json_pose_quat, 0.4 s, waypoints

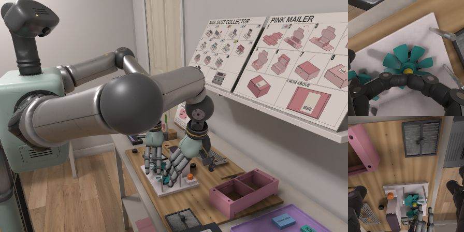R 465 -268 175, 1 25 -97, -100 1 0, 118, tips 0 -69 147, 23 80 144, 0 67 148, -23 79 144. L 448 36 68, 1 0 -100, 51 86 1, 0, tips 0 9 128, 23 -77 145, 0 -4 130, -23 -78 145. Base. Camera 145 -936 614, 35 88 -32, 92 -39 -4
{"right": {"position": [0.465, -0.268, 0.175], "rotation": [0.092, -0.697, 0.706, 0.088], "gripper": 0.118, "thumb": [0.000, -0.069, 0.147], "index": [0.023, 0.080, 0.144], "middle": [0.000, 0.067, 0.148], "ring": [-0.023, 0.079, 0.144]}, "left": {"position": [0.448, 0.036, 0.068], "rotation": [0.002, 0.266, 0.964, 0.003], "gripper": 0.000, "thumb": [0.000, 0.009, 0.128], "index": [0.023, -0.077, 0.145], "middle": [0.000, -0.004, 0.130], "ring": [-0.023, -0.078, 0.145]}, "base": [0.000, 0.000, 0.000]}

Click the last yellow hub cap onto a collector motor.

{"right": {"position": [0.467, -0.268, 0.174], "gripper": 0.126, "thumb": [0.000, -0.073, 0.145], "index": [0.023, 0.072, 0.146], "middle": [0.000, 0.070, 0.146], "ring": [-0.023, 0.072, 0.146]}, "left": {"position": [0.448, 0.036, 0.071], "thumb": [0.000, 0.007, 0.126], "index": [0.023, -0.078, 0.145], "middle": [0.000, 0.001, 0.126]}}
